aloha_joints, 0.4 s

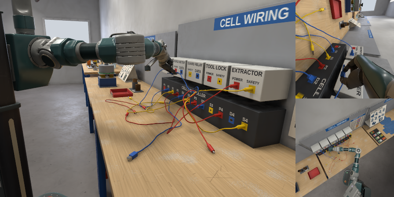R joints 34 94 -33 103 74 -32 -41, 562 -494 203, 56 -55 -62, 70 71 1, 3, tips 13 34 125, 16 58 126, 7 45 62, -10 43 56, -22 42 51. Torso joints 613. Base. Camera -490 -848 339, 87 42 -25, 44 -90 1
[0.591, 1.645, -0.571, 1.803, 1.292, -0.552, -0.722, 0.03, 0.013, 0.034, 0.125, 0.016, 0.058, 0.126, 0.007, 0.045, 0.062, -0.010, 0.043, 0.056, -0.022, 0.042, 0.051, 0.613, 0.000, 0.000, 0.000]

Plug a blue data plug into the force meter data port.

[0.592, 1.645, -0.573, 1.800, 1.293, -0.547, -0.729, 0.00, 0.016, 0.051, 0.120, 0.019, 0.040, 0.120, 0.007, 0.045, 0.062, -0.010, 0.043, 0.056, -0.021, 0.041, 0.051, 0.613, 0.000, 0.000, 0.000]
